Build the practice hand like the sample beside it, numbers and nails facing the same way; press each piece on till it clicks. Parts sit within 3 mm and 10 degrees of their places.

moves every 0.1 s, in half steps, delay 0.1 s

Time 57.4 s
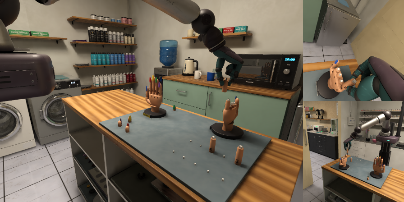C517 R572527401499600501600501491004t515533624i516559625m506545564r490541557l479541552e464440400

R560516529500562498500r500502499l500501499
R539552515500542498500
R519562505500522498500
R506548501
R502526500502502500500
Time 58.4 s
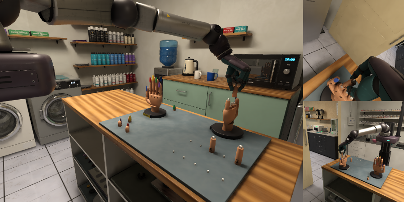C517 R585535408500600500587500450004t515533624i516559625m506545563r490543556l478542550e474468401

R497506496499504496500
R499518492496512491500
R497526493494512491500
R497524496
R500514498
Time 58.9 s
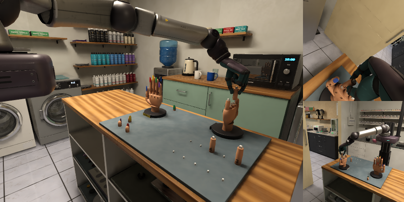C517 R585538407504600497584495445004t515533624i516559625m506545563r490543556l478542550e473471402

R499510496t503517494
R499508496
R497508496
R498506498
hold
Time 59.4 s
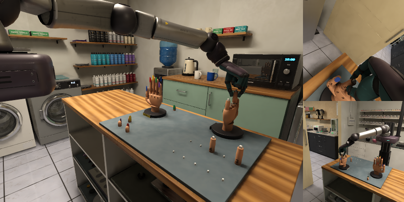C517 R585541407504600497583495445004t516533624i516559625m506545563r490543556l478542550e473473402

hold
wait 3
R499498496
R499498494
hold
R499498496
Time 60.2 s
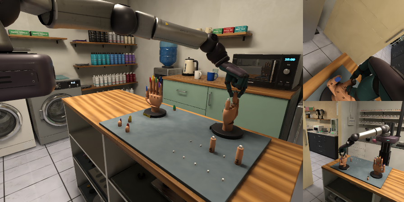C517 R585541407504600497583495445004t516533624i516559625m506545563r490543556l478542550e473473402

hold
hold
R499502496
R499506496t504526489i504476489r500500501l500500501
R497516496t505532485i506470485
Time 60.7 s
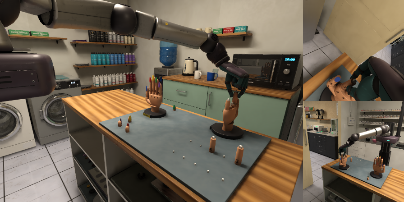C517 R585542407504600497583495445004t516533624i516559625m506545563r490543556l478542550e473474402

R497524496t505533484i506469484
R497526496
R497532494r500500499
R499534494t503531485i506468483l501500499
R499536496
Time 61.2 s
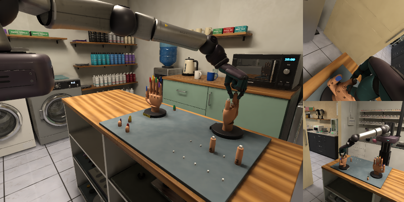C517 R585543407505600497583494445003t516535623i516559625m507545563r490543556l478542551e474475402

hold
R497532494
R497516494
R499502496e496504503
R499500496
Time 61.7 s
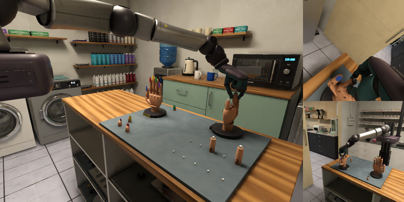C517 R585543407506600497583494445003t516535623i517559625m506545563r490543556l478542551e474475402

hold
hold
R497500496t503525490i504476489
R497496496t501509497i501491497
R497494494t500499500i500501500
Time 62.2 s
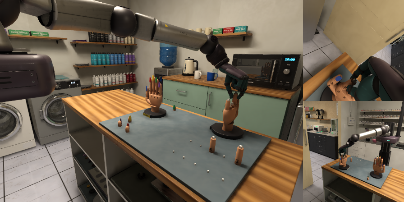C517 R585543407504600497583495445004t516534623i516559625m507545563r490543556l478542551e473475403

R497486494t500497500i501503500
R495470493500498500500t500495500i501505500
R492454487500492500500t499492500i499508500m500498503r500498504l500498504
R476458468502474500500i499506501m500500506r500499504l500499503
R458470447502454502500t499496501m500500507r500498507l501498506
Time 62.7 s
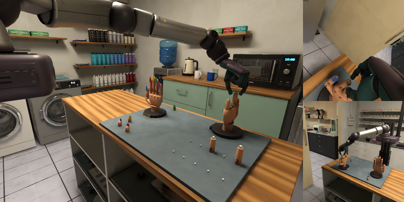C517 R584537405504600498587495450015t515526624i516568625m507544566r490541559l478541553e470468405

R440490428502440502500t500499501i499501500m500500506l500499502
R432508419500434502500m500499505r500500504l501498503
R435522423498438502500m500499504r500500502l500499503
R445526435498446502500r500500502e553366378
R453526446498452502500r500500502e566390351
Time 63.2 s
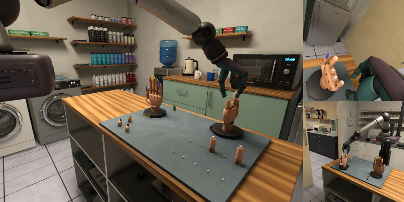C517 R570538389503600500600497494017t515524625i515569625m507543573r490541564l479539558e470435392

R456524449498454502500r500500502l500500501
R457522453498456502500
R457522455500456502500
R457524457500456502500
R454534450500452502500
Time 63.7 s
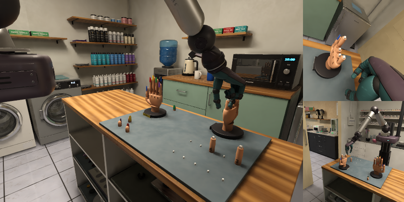C517 R562544379502600499597499524017t515524625i515569625m507543574r490541566l478539559e483422359

R447546443501446504500
R451558444503448504500
R461566456502460502500
R475564476502476502500
R486550490
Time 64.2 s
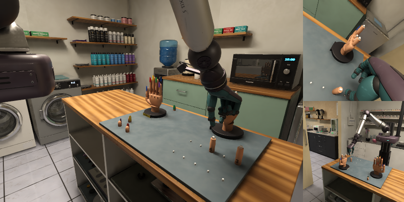C517 R552557367500600500581500558017t515524625i515569625m507543574r490541566l478539559e493433315

R494528499
R496512499
R496502499500500500500
R498500498
hold
hold
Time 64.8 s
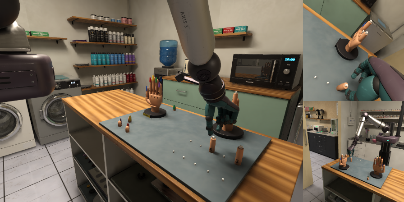C517 R551561367500600500580500559017t515524625i515569625m507543574r490541566l478539559e495436313

hold
hold
R496498503
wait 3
R498512498
R498526498
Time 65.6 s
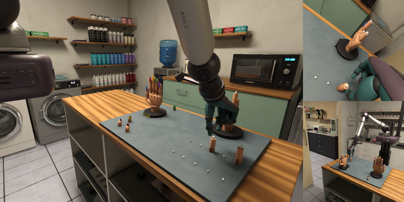C517 R551561367500600500581500559017t515524625i515569625m507543574r490541566l478539559e495437313

R498540498
R498544500e518538499
R498538500e514532499
R498528500e510526500
R498516498e506516499
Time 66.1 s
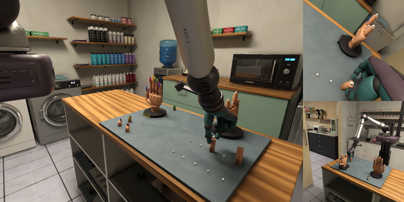C517 R551569367500600500581500559017t515524625i515569625m507543574r490541566l478539559e498443313

Re502506500
hold
hold
hold
R496502501t500506500i500496500
R496504501
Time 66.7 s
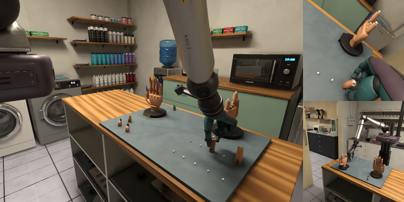C517 R551571367500600500581500559017t515524625i515569625m507543574r490541566l478539559e498445312

Ri500496500
Rt500505500i500495500
Rt500504500
R500496500t500505500i501495500
R498486500t500501500i501495500
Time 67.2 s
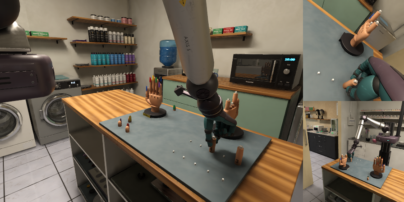C517 R551571367500600500581500559006t515532625i515563625m507543574r490541566l478539559e499446312

R498472500t500504499i500496499
R501448504500504500500t501511496i501490496m500500498r500500498l501501498
R506428509500514500500t502519493i503484494m500500497r500500497
R517410525500534500500t502519493i503483494l501501497
R528402540498554500500i503483494m500500497r500500497
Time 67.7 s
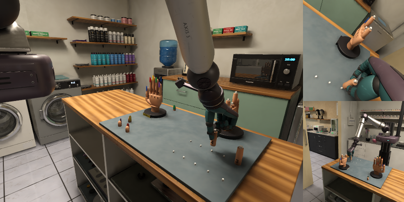C517 R552564368500600500582500557003t515534624i516561625m507544572r490541564l479539558e496438315

R531414545498558500500m500500497r500500497l500500498
R530430541500552498500m500500497l500500498
R524448532500546498500m500500497r500500497l500500498
R524456528500544498500
R524458530500542498500t503517494m500500497r499500497l500501498
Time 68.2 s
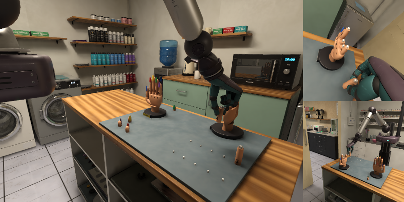C517 R559546377499600500598501518003t515535624i516561625m507544568r491541560l479540554e482421360

R524458532500542498500
R525458534498542498500m500500497r500501498l500501498e412574681
R525458534498542498500e421588653
R529456537498552500500e429608631
R539450544500566500500m500501499r500501499l500501499e444638614
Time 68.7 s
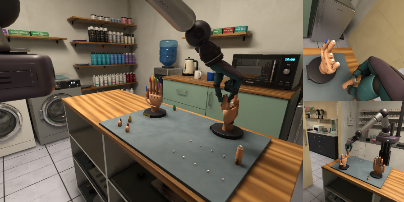C517 R564537384499600500599501484003t515535624i516561625m507544564r490541557l478541552e464436397

R547446556498580498500e471650585
R551448564498586498500e512638541
R545468557498584498500t503517494r499501499e547612499
R536504540500568498500e565592478
R523534524500548500500
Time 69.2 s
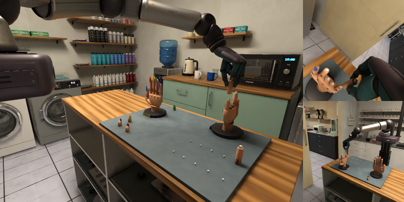C517 R575528398500600500572500431003t515535624i516561625m507545563r490543556l478542551e467464406

R510540512
R502530502
R500514498
hold
hold
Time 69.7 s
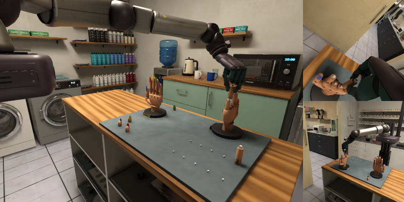C517 R577534400500600500561500421003t515535624i516561625m507545563r490543556l478542551e471470404

hold
hold
hold
R499498496
R499498494
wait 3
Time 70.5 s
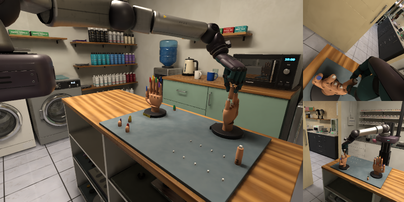C517 R577534400500600500561500421003t515535624i516561625m507545563r490543556l478542551e471470404

R498512500493514495500
R498524500488524492500
R498530500491522494500
R500522498t504517494i502482493
R497514496
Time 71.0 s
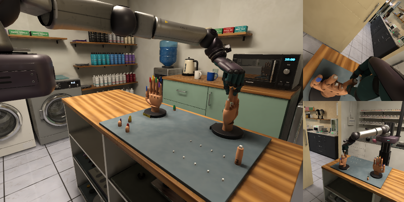C517 R577538400503600495552494415003t515535624i516561625m507545563r490543556l478542551e473475402

R497510496
R497508496
R500508498
hold
hold
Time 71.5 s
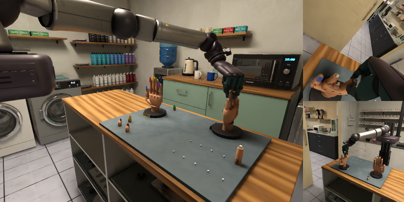C517 R577540400503600495551494414003t517534624i516560625m507545563r490543556l478542551e474477402

hold
R497502496
R497498496
R497496494502490500500
R496494491504480497500
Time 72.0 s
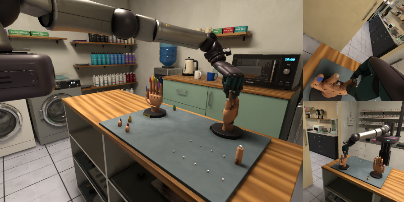C517 R577540400503600495552494415003t517534624i516560625m507545563r490543556l478542551e473477402

R495498493504482497500t501517494
R497500494
R499506496
R499508496
R499510496
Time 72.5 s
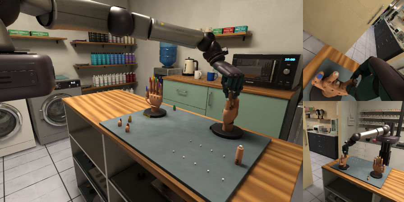C517 R577541400504600497559495420003t517534624i516560625m507545563r490543556l478542551e470475405

R497508496
hold
hold
R499506496t501521492i504479491
R499510496t502531486i506469485
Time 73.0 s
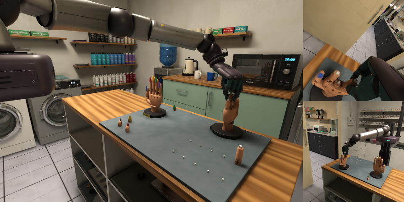C517 R577542400505600497559495419003t517534624i516560625m507545563r490543556l478542551e470476405

R499518496t503533484i507468483
R498528498
R497534496
R495538495
R497542494
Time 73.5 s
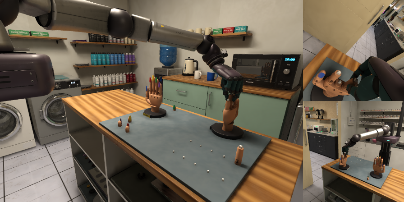C517 R577543400506600497559494420002t517536623i516560625m507545563r490543556l478542551e470477405

R497542494
R497542494
R497540494
R497526494
R497512494
R497510494
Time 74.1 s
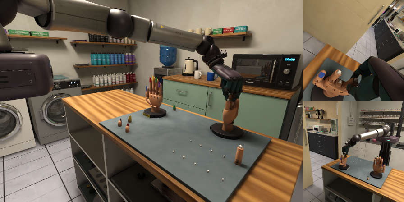C517 R577543400506600497559494420002t517536623i516560625m507545563r490543556l478542551e470477405

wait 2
R497510494t502525489i505475489
R497506494t500509497i501491497
R497502494t500499500i500501500
R497496494t500497500i500503500
R497478494t500495500i500505500e494494503
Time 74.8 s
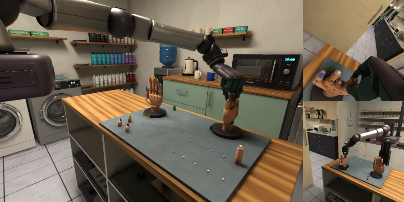C517 R577543400505600497559495420005t517534624i515562625m507545563r490543556l478542551e470476405

R496454491500494500500t499491500i500508500m500500502r500498503l501498502e489480508
R493436473502472500500t498491500i499506500m500499507r500498506l500499503
R489436453502446502500t499495501i500503501m499499509r500500505l501498506
R484458434502428502500r500500503l500499504
R482484426500420502500m500500505r500500502
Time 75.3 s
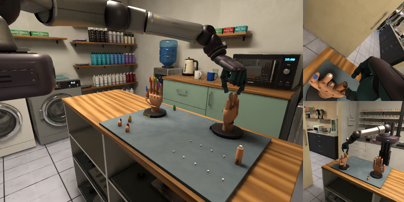C517 R576532395504600499575496434018t515524624i515570625m506543570r490541561l478540555e463461408

R482506424498418502500m500500502r500500502l500500502
R484516424498420502500m500500502r500500502
R484520434498428500500r500500502
R485518444500436500500r500500502l501500502e578380329
R487516452500440500500e577412313
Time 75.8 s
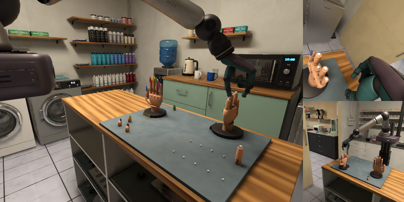C517 R572535378502600501599498487017t515524625i516569626m506543574r490541564l478540558e474429383

R487516454500442500500r500499501
R490516455500446500500r500499501
R490516457500446500500
R487524454500442502500
R485534444500430502500
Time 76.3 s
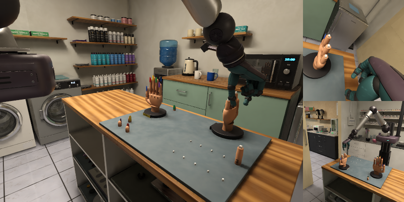C517 R570538369502600501597498526017t515524625i516569626m506543574r490540566l479539559e486420348

R484546434500422502500
R484554428500418502500
R484566436500428502500
R485574452500446502500
R489570474500466500500
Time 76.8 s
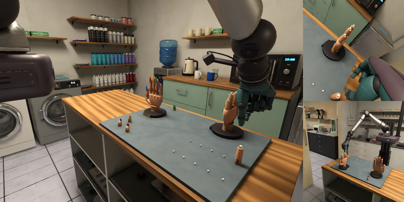C517 R567548355500600500567500574017t515524625i516569626m506543574r490540566l479540559e493433313

R492552489
R495532497
hold
hold
hold
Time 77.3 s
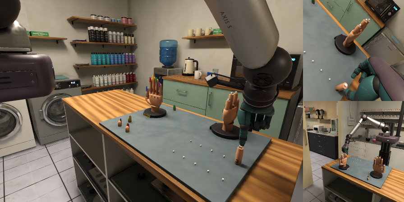C517 R566559351500600500555500583017t515524625i516569626m506543574r490540566l479540559e496443307

hold
hold
R496498501
R496498503
hold
R496498503
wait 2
R496512501
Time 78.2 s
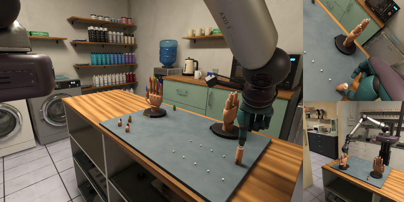C517 R566559352500600500556500583017t515524625i516569626m506543574r490540566l479540559e496443307

R496526501
R496540499
R498544498
R498538500
R498528500
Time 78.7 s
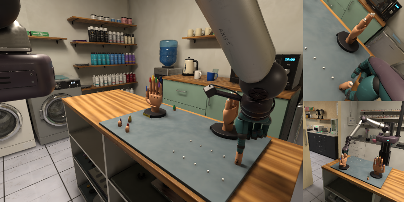C517 R565567352500600500556500583017t515524625i516569626m506543574r490540566l479540559e498448306

R498514500
hold
hold
hold
R498502500t500506500i500494500
R498504500
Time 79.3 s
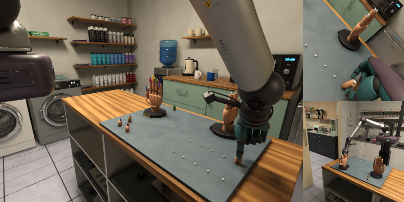C517 R565570352500600500556500583016t516525625i516569626m506543574r490540566l479540559e499452305

Ri500493500
Rt499505500i500493500
Rt499504500i500493500
R496496501t500505500i501493500
R496488501t501504499i501494498
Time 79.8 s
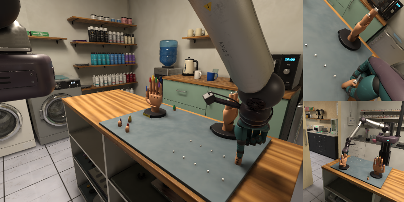C517 R566570352500600500556500583006t515531625i515560626m506543574r490540566l479540559e499452305

R496474501t501511496i502488495m500500498r500500498l500500498
R499448504500504500500t502518493i503482492m500500497r500500497e491456516
R502424510500510500500t502520493i503482493l501500497e485434527
R508404533500526500500t502520493m500500497r500500497
R514394554500546500500i503482493m500500497r500500497l501501498
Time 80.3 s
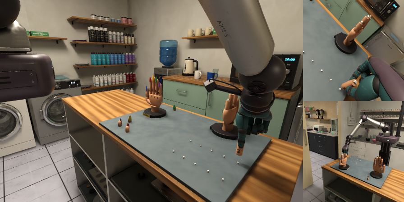C517 R566558354500600500561500579004t515532624i516558626m506544571r490540563l479540557e496441310

R518394574500562500500m500500497l500500498
R519402582498568500500m500500497r500500497l500500498
R521416581500568500500
R521428578500566500500m500500497r500501497l500501498e449450695
R519438572500562500500e440478702
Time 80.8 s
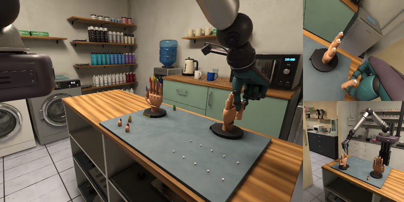C517 R571538371499600500592501540004t515533624i516558626m506544567r490540559l479540554e488422343

R519442570498560498500m500500497r500501498l500501498e431504706
R521444569498560498500e426532701
R522446573498566498500e422566695
R525446581498570498500m500501498r500501499l500501499e426598683
R527454589498576498500
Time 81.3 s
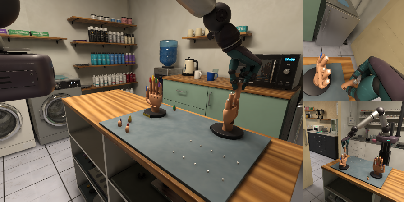C517 R576527386499600501600501496004t515533624i516558626m506544564r490541557l478541552e475425378

R528468596498582498500
R522504583498572500500r499501499
R515544556498550500500
R507564525498526500500
R503554506
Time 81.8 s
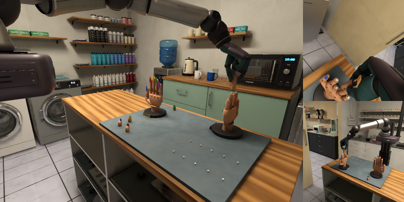C517 R581528404500600500585500447004t515533624i516558626m506545563r489543556l478542551e470456402

R500532498500504500500
hold
hold
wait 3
R499498496
R501498494
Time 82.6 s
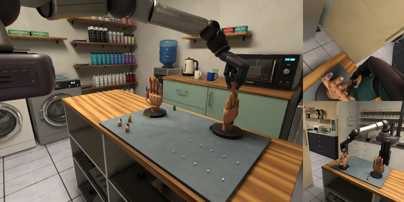C517 R581532404500600500584500445004t515533624i516558626m506545563r489543556l478542551e471459402

hold
hold
hold
R500512498499502496500
R500526498497506494500
R500530498
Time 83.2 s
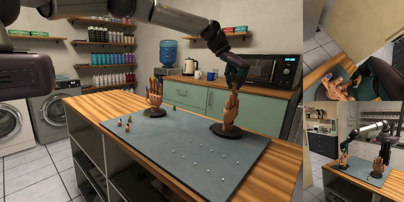C517 R581533404501600499583499445004t515533624i516558626m506545563r489543556l478542551e471461402

R500522498t503519494
R499512496
R499510496
R499508496
R500508498
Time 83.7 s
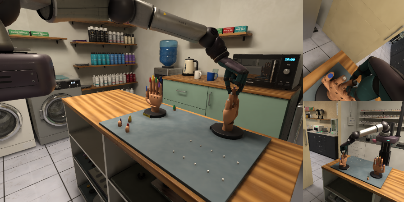C517 R582538404502600498582497443004t516533624i516558626m506545563r489543556l478542551e472464403

hold
R498502498
hold
hold
hold
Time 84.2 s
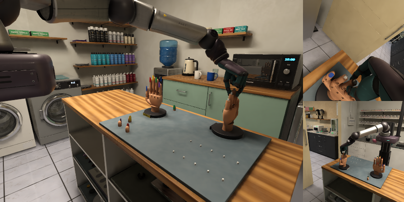C517 R582539404502600498582497443004t516533624i516558626m506545563r489543556l478542551e472464403

R500502498t504528488i505473487
R500506498t505534484i506467483
R497516496i507467482
R497522496t505534484i507466482
R495528497
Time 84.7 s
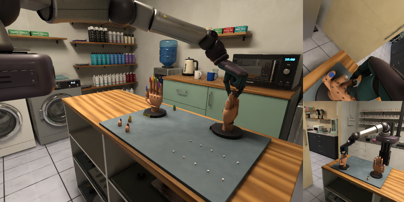C517 R582540404502600498582497443003t516534624i516558626m506545563r489543556l478542551e472465403

R497534496
R497536494
R497538494t504533484i507465481
hold
R497534496
